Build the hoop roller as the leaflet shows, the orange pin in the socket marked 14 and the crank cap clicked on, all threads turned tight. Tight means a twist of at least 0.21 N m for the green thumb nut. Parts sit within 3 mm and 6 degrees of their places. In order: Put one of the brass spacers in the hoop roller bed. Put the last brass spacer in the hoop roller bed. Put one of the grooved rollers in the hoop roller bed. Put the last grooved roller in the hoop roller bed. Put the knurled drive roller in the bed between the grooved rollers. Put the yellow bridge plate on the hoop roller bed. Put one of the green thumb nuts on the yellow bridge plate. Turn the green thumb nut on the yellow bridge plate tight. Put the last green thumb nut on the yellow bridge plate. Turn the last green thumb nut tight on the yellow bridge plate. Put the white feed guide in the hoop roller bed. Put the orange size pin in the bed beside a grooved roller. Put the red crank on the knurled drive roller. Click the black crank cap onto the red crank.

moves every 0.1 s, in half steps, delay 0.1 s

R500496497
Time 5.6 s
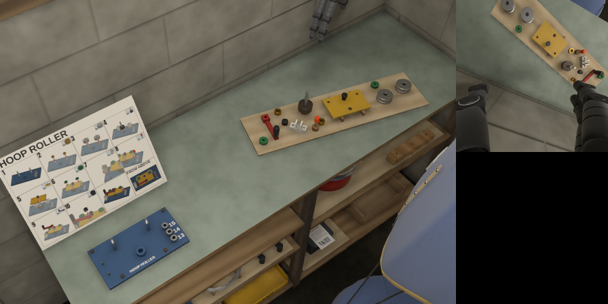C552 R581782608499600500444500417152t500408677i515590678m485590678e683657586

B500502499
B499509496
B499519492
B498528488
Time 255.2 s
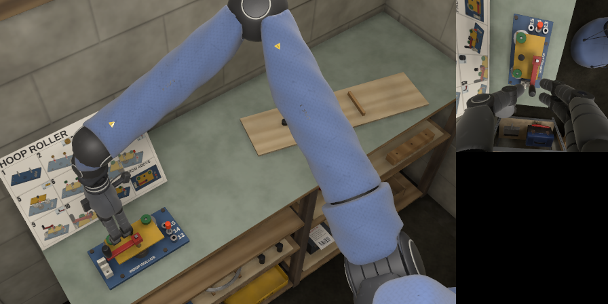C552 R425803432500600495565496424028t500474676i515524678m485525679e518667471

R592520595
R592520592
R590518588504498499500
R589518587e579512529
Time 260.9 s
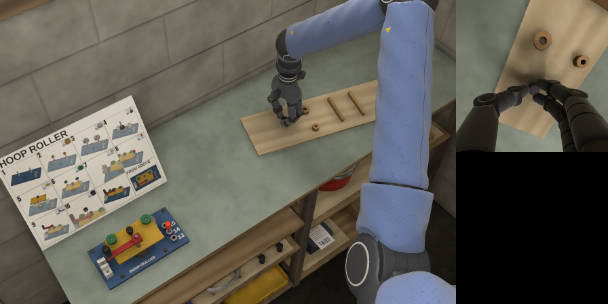C552 R542841556499600500567500426007t500484676i515515678m485512677e596676491

R425446416500486500500
R414468405499486499500
R410482398499486499500
R410482401499486499500
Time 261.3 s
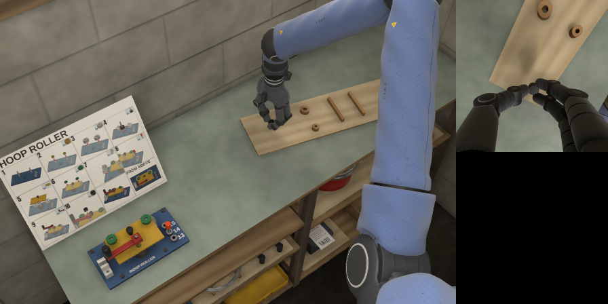C552 R528830540499600500573501432007t500484676i515515678m485512677e593668486

R413478401497484500500
R410478398499484501500
R411480399499486501500
R410480398499486501500
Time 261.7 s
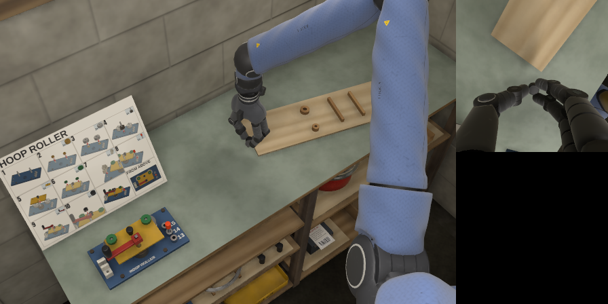C552 R507826517500600500581500442007t500484676i515515678m485512677e585666486

R411480399497484500500
R413480401497484500500
R413478401499486499500
R413478398500486500500
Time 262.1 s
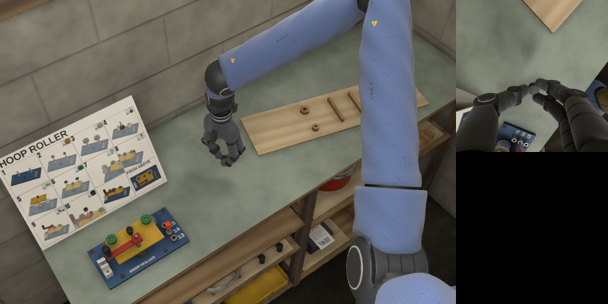C552 R491823499500600500586500450007t500484676i515515678m485512677e577668487

R411480396499484501500
R411480399499484501500e422512501
R413478401497486500500e411506493
R411478399497486500500e408500484
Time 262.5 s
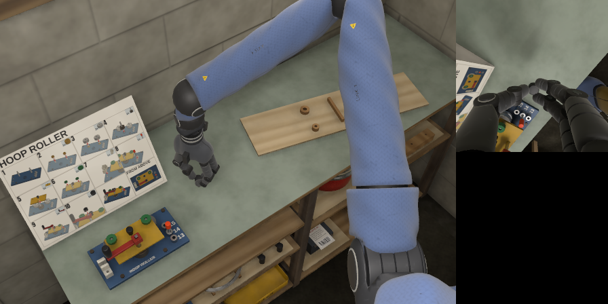C552 R472819478500600500591500459007t500484676i515515678m485512677e562670487

R413478401499484501500e407496477
R411478399499484501500e401488466
R411478399499486501500e400484459
R413480401497486503500e404484452
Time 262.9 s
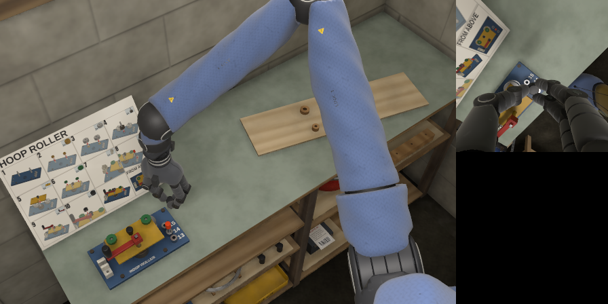C552 R451814455501600500596499471007t500484676i515515678m485512677e535666478

R418484406497486503500e408488450
R431492419499488501500e420496456
R455506449499492501500e442508476
R480520477e467516496
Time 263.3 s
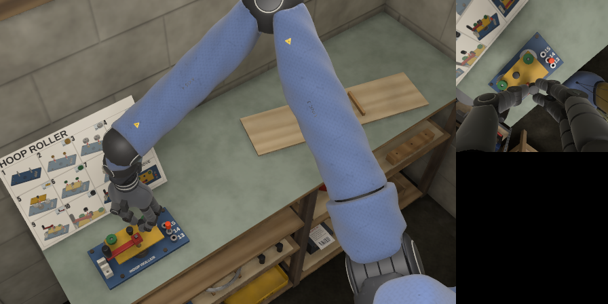C552 R436812438501600500598499479007t500484676i515515678m485512677e521663469

R497516497
hold
hold
hold
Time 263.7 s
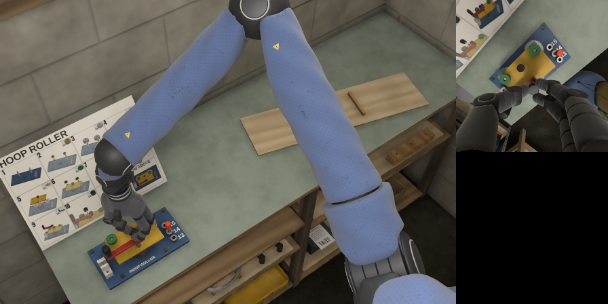C552 R433816435501600499598499480007t500484676i515515678m485512677e516665468

hold
hold
hold
R504496499
hold
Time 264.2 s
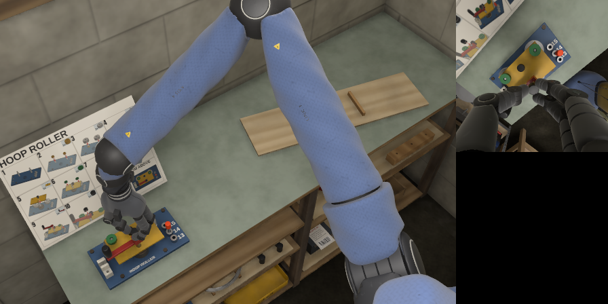C552 R433816435501600499598499480007t500484676i515515678m485512677e517665468

hold
hold
hold
hold
R501496499
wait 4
Ri500490496m500494498
hold
hold
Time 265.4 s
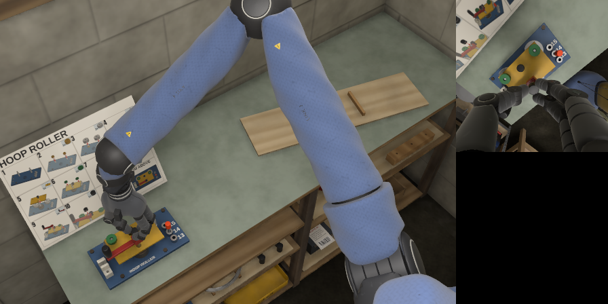C552 R434815435501600499598499480007t500484676i515515678m485512677e517665468

hold
hold
hold
R503496497
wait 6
R501504499
R501510499
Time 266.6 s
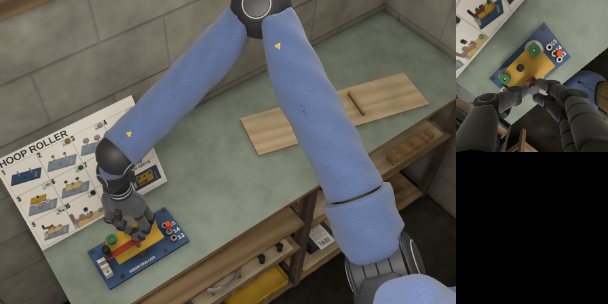C552 R434815435501600499598499480007t500484676i515515678m485512677e517664468

R501512499
R503510497
R503508497
R503508497
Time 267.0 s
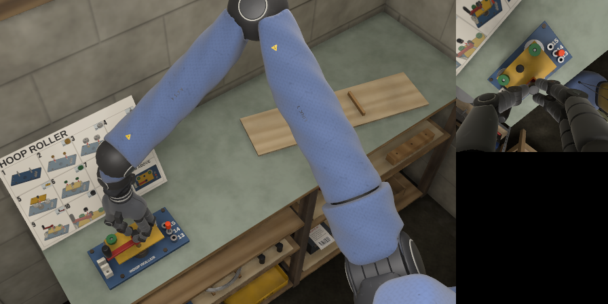C552 R434818435501600499598499480007t500484676i515515678m485512677e516666469

R501508499
R501508499
R501506499
R503504497
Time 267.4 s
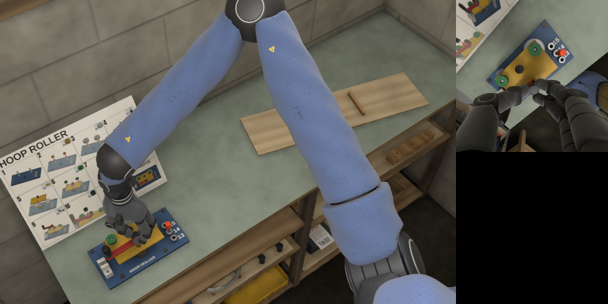C552 R434821435501600499598499480007t500484676i515515678m485512677e514667469

R503506500
R503508500
hold
hold
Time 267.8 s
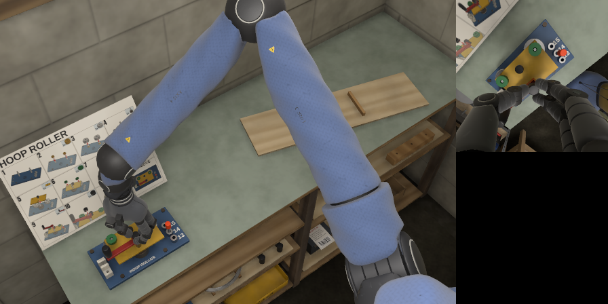C552 R434821435501600499598499480007t500484676i515515677m485512677e514667469

hold
R503500497
R503498497
R501496499
hold
R503494497
hold
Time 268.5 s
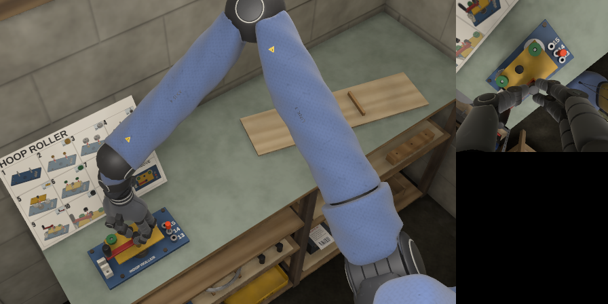C552 R434821435501600499598499480007t500484676i515515678m485512677e514667469

R501494499
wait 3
Rt500505498i500495498m500497499
R501492499t500501500i500499500m500499500
Rt500499500i500502500m500502500
R503490497t500497500i500503500m500503500
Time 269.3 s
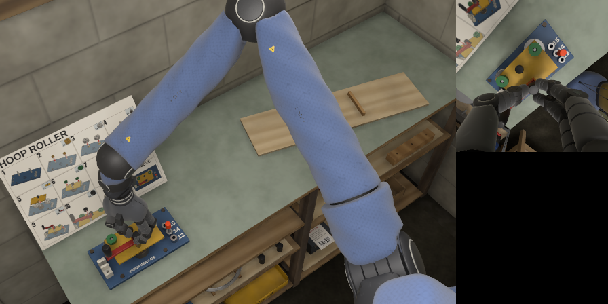C552 R434820435501600499598499480009t500483676i515516678m485513678e515667469

Rt500496499i500504499m500504499
R501490499t500492500i500508500m500510500
R501480499499500499500t500484500i500515500m500518500
R506462497t500479501i500521501m500523501
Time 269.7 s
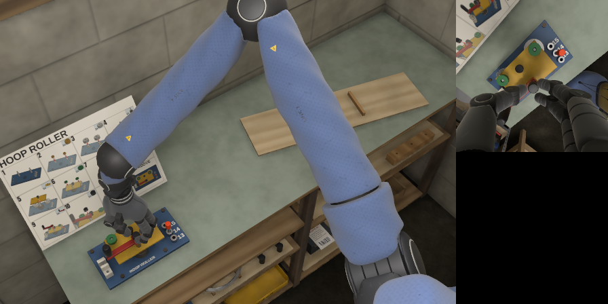C552 R434819435501600499598499480019t500478676i515521678m485518677e515666469

R525434494500500500500i500516500m500518500
R548412492
R574408489501500501500m500504500
R589420485501500501500
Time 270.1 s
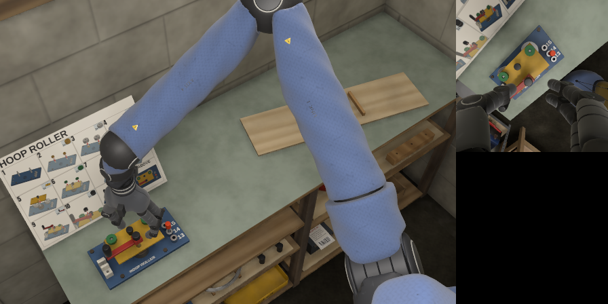C552 R438807435501600499598499480060t500458677i515540678m485540678e525661470

R592432485i500501500
R588436486501500499500
R568450489501500499500
R547466490
